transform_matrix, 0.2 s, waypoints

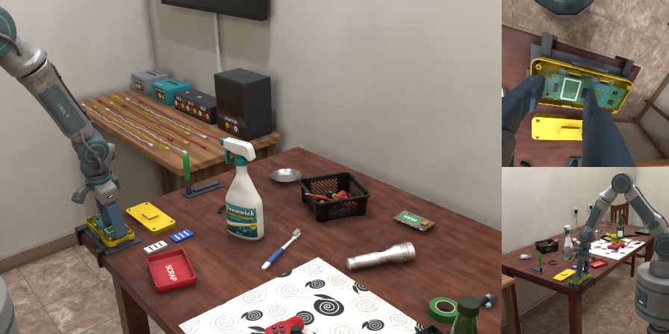R 472 -229 43, 20 3 -98, 74 65 17, 65. Base. Camera -770 -752 780, 90 9 -42, 8 -100 -5
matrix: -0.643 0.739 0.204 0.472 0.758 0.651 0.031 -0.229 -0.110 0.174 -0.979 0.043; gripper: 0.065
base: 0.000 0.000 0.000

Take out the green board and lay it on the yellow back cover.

matrix: -0.651 0.733 0.198 0.472 0.751 0.659 0.027 -0.229 -0.111 0.166 -0.980 0.056; gripper: 0.060
